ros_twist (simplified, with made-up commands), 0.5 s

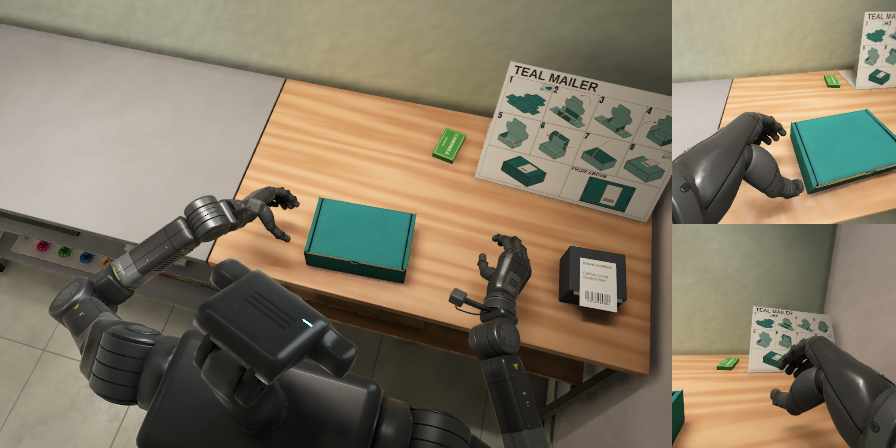R 486 -290 915, 71 31 -63, 70 -45 56, 31, tips 15 24 124, 21 70 125, 4 70 125, -12 70 122, -27 73 109. L 445 151 910, 5 -57 -82, -99 -14 3, 73, tips 15 -3 124, 21 -91 125, 4 -90 125, -13 -91 122, -27 -93 108. Base. Camera -85 -153 1969, 45 16 -88, 28 -96 -4

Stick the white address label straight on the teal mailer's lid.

right_twist: {linear: {x: -0.060, y: -0.216, z: -0.003}, angular: {x: -0.39, y: -0.41, z: -0.11}}
right_gripper: {position: 0.032}
right_thumb: {thumb_x: 0.000, thumb_y: 0.000, thumb_z: 0.000}
right_index: {index_x: 0.000, index_y: 0.000, index_z: 0.000}
right_middle: {middle_x: 0.000, middle_y: 0.000, middle_z: 0.000}
right_ring: {ring_x: 0.000, ring_y: 0.000, ring_z: 0.000}
right_little: {little_x: 0.000, little_y: 0.000, little_z: 0.000}
left_twist: {linear: {x: -0.001, y: 0.000, z: 0.000}, angular: {x: 0.00, y: 0.00, z: 0.00}}
left_gripper: {position: 0.073}
left_thumb: {thumb_x: 0.000, thumb_y: 0.000, thumb_z: 0.000}
left_index: {index_x: 0.000, index_y: 0.000, index_z: 0.000}
left_middle: {middle_x: 0.000, middle_y: 0.000, middle_z: 0.000}
left_ring: {ring_x: 0.000, ring_y: 0.000, ring_z: 0.000}
left_little: {little_x: 0.000, little_y: 0.000, little_z: 0.000}
cmd_vel: {linear: {x: 0.000, y: 0.000}, angular: {z: 0.000}}
